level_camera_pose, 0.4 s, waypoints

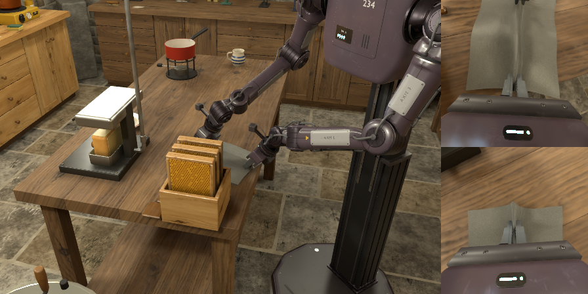R -84 839 1357, -41 86 29, 59 0 81, 5. L 98 839 1224, -50 79 36, 59 1 81, 6. Camera 1681, 0 53 85, 100 0 0
R479710589459586529559500581005 L524710556450579536559501581006

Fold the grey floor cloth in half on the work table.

R480695592457586527559504580000 L525695558449579533559505580007
